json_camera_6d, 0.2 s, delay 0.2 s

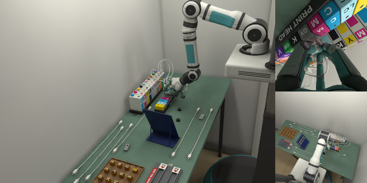R 199 -4 1810, -63 42 65, -62 -78 -9, 5, tips 0 -10 141, 11 -4 149, 8 7 143, -10 7 143, -12 -5 149. Base. Camera 1775, -10 -87 -48
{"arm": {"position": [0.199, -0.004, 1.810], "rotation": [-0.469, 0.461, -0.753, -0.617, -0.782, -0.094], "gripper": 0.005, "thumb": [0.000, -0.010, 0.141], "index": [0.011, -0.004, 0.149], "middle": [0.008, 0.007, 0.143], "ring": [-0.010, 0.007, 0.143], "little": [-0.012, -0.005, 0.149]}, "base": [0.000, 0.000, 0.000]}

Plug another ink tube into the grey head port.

{"arm": {"position": [0.202, 0.006, 1.815], "rotation": [-0.469, 0.461, -0.753, -0.599, -0.793, -0.113], "gripper": 0.000, "thumb": [0.000, -0.005, 0.139], "index": [-0.013, 0.004, 0.131], "middle": [-0.001, -0.001, 0.135], "ring": [0.001, -0.002, 0.136], "little": [0.011, 0.004, 0.132]}, "base": [0.000, 0.000, 0.000]}
